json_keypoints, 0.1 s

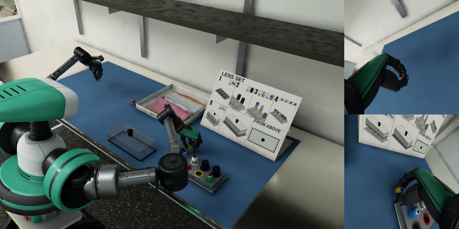R 597 -239 36, 4 -1 -100, 76 -64 4, 17, tips 15 30 124, 24 62 125, 6 63 125, -10 40 59, -22 40 53. L 655 513 119, 4 3 -100, -88 -47 -5, 16, tips 15 -30 124, 24 -60 125, 6 -63 125, -10 -43 56, -22 -42 51. Base. Camera -241 -873 906, 62 55 -55, 66 -75 0
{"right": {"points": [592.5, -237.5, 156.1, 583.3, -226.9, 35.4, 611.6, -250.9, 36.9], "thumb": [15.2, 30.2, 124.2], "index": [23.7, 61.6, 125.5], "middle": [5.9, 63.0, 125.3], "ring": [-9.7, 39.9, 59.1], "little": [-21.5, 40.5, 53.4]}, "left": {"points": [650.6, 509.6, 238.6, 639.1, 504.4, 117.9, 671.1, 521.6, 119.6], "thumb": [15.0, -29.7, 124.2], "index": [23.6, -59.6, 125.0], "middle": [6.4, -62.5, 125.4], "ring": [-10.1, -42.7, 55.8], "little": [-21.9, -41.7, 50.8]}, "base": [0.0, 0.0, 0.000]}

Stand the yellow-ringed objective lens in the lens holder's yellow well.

{"right": {"points": [591.5, -237.3, 160.1, 587.7, -231.5, 39.8, 604.9, -246.0, 40.7], "thumb": [16.1, 40.2, 122.2], "index": [23.0, 57.9, 124.4], "middle": [6.5, 59.2, 123.9], "ring": [-9.8, 40.4, 57.9], "little": [-21.4, 41.1, 52.0]}, "left": {"points": [650.6, 509.5, 238.8, 645.7, 508.0, 118.5, 664.4, 518.0, 119.5], "thumb": [16.0, -40.8, 121.3], "index": [22.2, -52.7, 122.8], "middle": [6.4, -58.3, 124.1], "ring": [-10.2, -42.9, 55.4], "little": [-21.3, -40.9, 51.4]}, "base": [-0.2, -0.1, 0.000]}
